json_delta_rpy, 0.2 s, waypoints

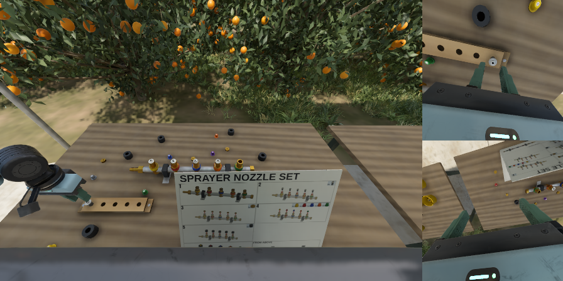R 348 -414 468, 0 0 -100, 0 100 0, 110. L 346 452 83, 0 0 -100, 1 100 0, 33. Base. Camera 151 0 570, 69 0 -72, 0 -100 0

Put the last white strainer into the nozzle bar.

{"right": {"position": {"x": 0.2, "y": 0.0, "z": -0.1}}, "left": {"position": {"x": 0.0, "y": 0.5, "z": -10.5}}, "base": {"forward": 0.0, "left": 0.1, "turn_left": 0.0}}
